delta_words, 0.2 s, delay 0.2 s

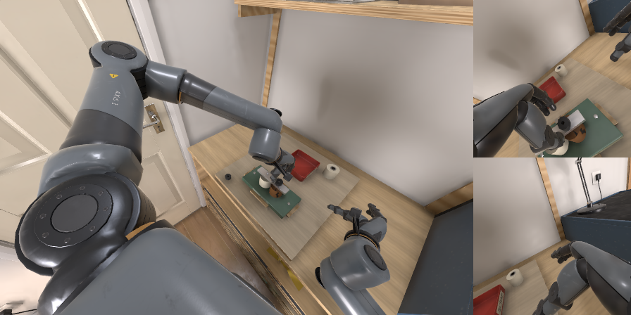R 361 474 217, 6 58 81, 100 0 -7, 96, tips 17 -13 122, 29 106 123, 6 107 125, -13 40 67. L 160 473 349, -1 100 0, -78 -1 -63, 43, tips 17 -17 123, 26 -77 125, 6 -77 124, -13 -40 66. Base. Camera 639, 0 73 68, 100 0 0

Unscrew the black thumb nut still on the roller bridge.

R tipaway 0t500500500i500500500m500500500r500500500 L right 6 near 2 cw 3 open 1t500500500i500500500r500500500 B500500500
